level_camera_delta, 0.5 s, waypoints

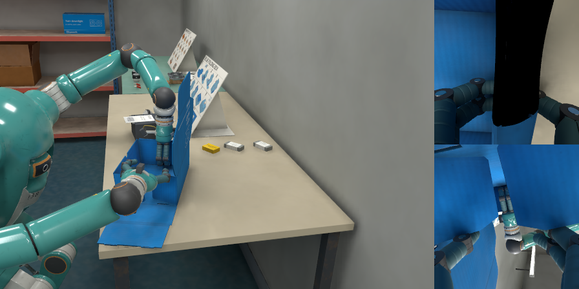R -174 488 996, 6 16 98, -99 -13 9, 72, tips 0 -45 146, 12 44 147, -12 44 146. L -159 584 1235, 0 100 -2, 6 1 100, 5, tips 0 12 128, 12 -10 129, -12 -10 129. Base. Camera 591, 1 38 93, 100 -3 0

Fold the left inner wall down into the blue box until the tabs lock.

R498480465482519521477t500512485i500487484m500487484 L499514501501500501496t500498500i500502500m500501500 B500500500
